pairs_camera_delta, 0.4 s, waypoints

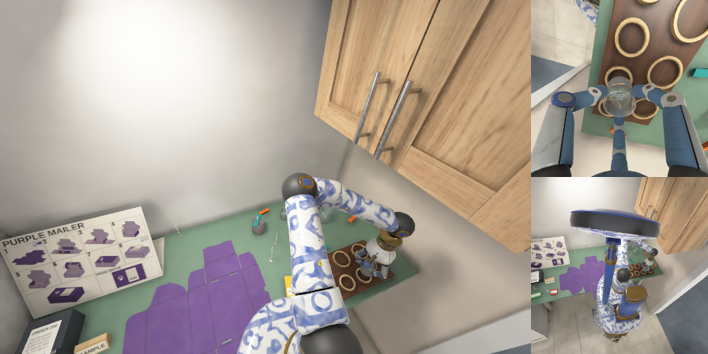R 394 334 741, -1 77 64, -13 -63 76, 40, tips 0 -28 146, 24 14 146, -25 14 146. Base. Head -14 40. Camera 1607, 0 -77 -64

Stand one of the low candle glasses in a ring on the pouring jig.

position x=-1 y=+18 z=+11 rotation rx=+0.0 ry=+0.1 rz=+0.0 grip=-15 thumb thumb_x=+0 thumb_y=+10 thumb_z=-4 index index_x=-14 index_y=-7 index_z=-5 middle middle_x=+13 middle_y=-7 middle_z=-5
